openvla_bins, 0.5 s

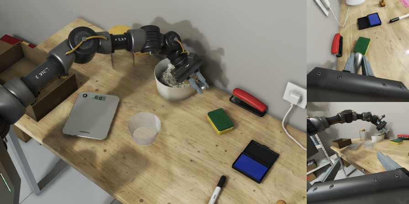R -56 352 1126, -20 -68 71, 98 -19 9, 110. L 180 -51 1506, 62 75 25, -75 65 -10, 22. Camera 2080, -1 -67 -75

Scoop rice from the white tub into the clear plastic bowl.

128 128 128 128 128 128 255 131 141 135 185 100 152 0
